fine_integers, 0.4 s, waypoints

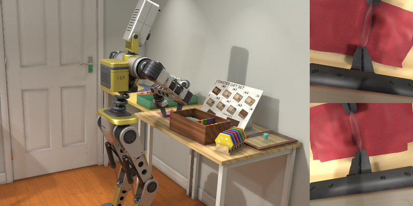R 356 98 16, 37 0 -93, -1 -100 -1, 3. L 466 98 15, -21 1 -98, 2 100 0, 3. Base. Camera -922 -1793 686, 52 82 -25, 85 -53 4
35565,9825,1582,-30816,248,-5932,283,46649,9784,1512,-251,-29333,-52,254,0,0,0

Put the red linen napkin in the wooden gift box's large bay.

35731,7409,16303,-31139,-699,-3853,476,46626,8051,16225,637,-29219,55,489,11,4,0
